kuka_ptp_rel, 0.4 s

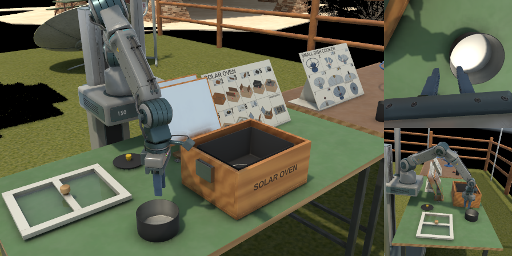R joints 30 56 21 87 -25 43 -46, 614 -167 94, -1 0 -100, 73 -68 -1, 32. Torso joints 599. Base. Camera 1415 -608 656, -76 52 -39, 57 82 -2

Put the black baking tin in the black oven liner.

PTP_REL {A1 -1.29, A2 4.74, A3 -1.25, A4 -3.13, A5 -0.77, A6 -1.83, A7 0.29}
